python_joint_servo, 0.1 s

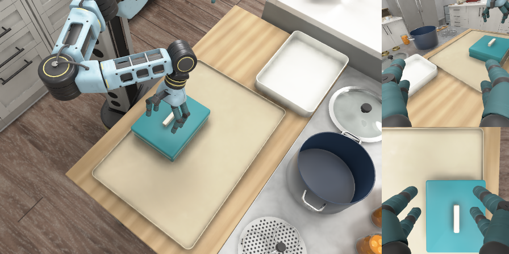R joints 100 89 -100 126 -104 109 52, 341 -434 195, -12 -38 -92, -95 30 0, 80, tips 19 -48 131, 19 48 131, -19 48 131, -19 -48 131. L joints -14 30 7 142 -100 61 -135, 395 99 250, 46 -85 -27, -89 -44 -15, 112, tips 19 66 131, 19 -66 131, -19 -66 131, -19 66 131. Torso joints 707. Base. Camera 556 -869 1065, -13 44 -89, 95 32 2
right.servo_j([1.745, 1.545, -1.737, 2.191, -1.815, 1.908, 0.907])
right.gripper.move(0.080)
right.move_thumb(0.019, -0.048, 0.131)
right.move_index(0.019, 0.048, 0.131)
right.move_middle(-0.019, 0.048, 0.131)
right.move_ring(-0.019, -0.048, 0.131)
left.servo_j([-0.240, 0.524, 0.118, 2.481, -1.740, 1.063, -2.355])
left.gripper.move(0.112)
left.move_thumb(0.019, 0.066, 0.131)
left.move_index(0.019, -0.066, 0.131)
left.move_middle(-0.019, -0.066, 0.131)
left.move_ring(-0.019, 0.066, 0.131)
torso.move(0.707)
base.move(0.000, 0.000, 0.000)

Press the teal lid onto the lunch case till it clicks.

right.servo_j([1.737, 1.507, -1.739, 2.169, -1.879, 1.982, 0.900])
right.move_thumb(0.019, -0.048, 0.130)
left.servo_j([-0.241, 0.524, 0.119, 2.482, -1.739, 1.063, -2.355])
